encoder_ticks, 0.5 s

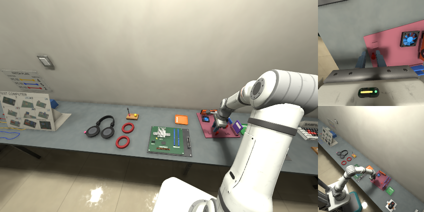R joints 0 33 108 0 40 -105, 572 3 100, 0 0 -100, 97 26 0, 29. Torso joints 518. Head 24 43. Camera 0 184 735, 67 30 -68, 41 -91 0
2044,2420,3273,2049,2501,856,29,518,2322,2536

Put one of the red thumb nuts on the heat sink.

2088,2459,3238,2037,2493,712,29,518,2322,2535
